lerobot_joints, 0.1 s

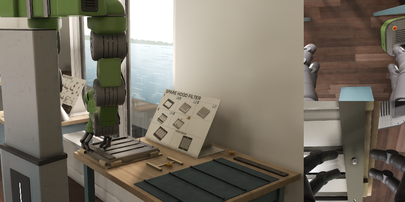R joints -59 3 21 82 130 133 20, 292 156 39, 1 -1 -100, -98 17 -1, 48, tips 19 -32 132, 18 32 132, -18 32 132, -18 -33 132. L joints 62 -16 67 62 119 149 134, 270 552 148, 0 0 -100, -23 -97 0, 126, tips 18 74 147, 18 -74 147, -18 -74 147, -18 74 147. Torso joints 791. Base. Camera -784 -1225 626, 71 68 -20, 69 -73 0
{"right_j1.pos": -59.4, "right_j2.pos": 2.6, "right_j3.pos": 20.6, "right_j4.pos": 82.1, "right_j5.pos": 130.2, "right_j6.pos": 133.2, "right_j7.pos": 20.1, "right_grip.pos": 38, "right_thumb_x.pos": 19.0, "right_thumb_y.pos": -32.2, "right_thumb_z.pos": 131.8, "right_index_x.pos": 18.4, "right_index_y.pos": 32.2, "right_index_z.pos": 131.7, "right_middle_x.pos": -18.4, "right_middle_y.pos": 32.2, "right_middle_z.pos": 131.5, "right_ring_x.pos": -18.4, "right_ring_y.pos": -32.8, "right_ring_z.pos": 131.8, "left_j1.pos": 61.9, "left_j2.pos": -16.5, "left_j3.pos": 67.1, "left_j4.pos": 62.5, "left_j5.pos": 119.4, "left_j6.pos": 148.6, "left_j7.pos": 134.1, "left_grip.pos": 100, "left_thumb_x.pos": 18.4, "left_thumb_y.pos": 74.0, "left_thumb_z.pos": 146.6, "left_index_x.pos": 18.4, "left_index_y.pos": -74.1, "left_index_z.pos": 146.5, "left_middle_x.pos": -18.4, "left_middle_y.pos": -74.1, "left_middle_z.pos": 146.5, "left_ring_x.pos": -18.4, "left_ring_y.pos": 74.1, "left_ring_z.pos": 146.5, "t1.pos": 790.9, "forward.pos": 0.0, "left.pos": 0.0, "turn_left.pos": 0.0}

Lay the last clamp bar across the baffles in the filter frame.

{"right_j1.pos": -58.0, "right_j2.pos": 1.0, "right_j3.pos": 23.2, "right_j4.pos": 83.1, "right_j5.pos": 127.6, "right_j6.pos": 137.0, "right_j7.pos": 15.9, "right_grip.pos": 39, "right_thumb_x.pos": 19.0, "right_thumb_y.pos": -32.6, "right_thumb_z.pos": 132.1, "right_index_x.pos": 18.4, "right_index_y.pos": 33.7, "right_index_z.pos": 132.0, "right_middle_x.pos": -18.4, "right_middle_y.pos": 33.7, "right_middle_z.pos": 131.9, "right_ring_x.pos": -18.4, "right_ring_y.pos": -33.2, "right_ring_z.pos": 132.3, "left_j1.pos": 61.9, "left_j2.pos": -16.5, "left_j3.pos": 67.1, "left_j4.pos": 62.5, "left_j5.pos": 119.4, "left_j6.pos": 148.6, "left_j7.pos": 134.1, "left_grip.pos": 100, "left_thumb_x.pos": 18.4, "left_thumb_y.pos": 74.0, "left_thumb_z.pos": 146.6, "left_index_x.pos": 18.4, "left_index_y.pos": -74.1, "left_index_z.pos": 146.5, "left_middle_x.pos": -18.4, "left_middle_y.pos": -74.1, "left_middle_z.pos": 146.5, "left_ring_x.pos": -18.4, "left_ring_y.pos": 74.1, "left_ring_z.pos": 146.5, "t1.pos": 790.9, "forward.pos": 0.0, "left.pos": 0.0, "turn_left.pos": 0.0}
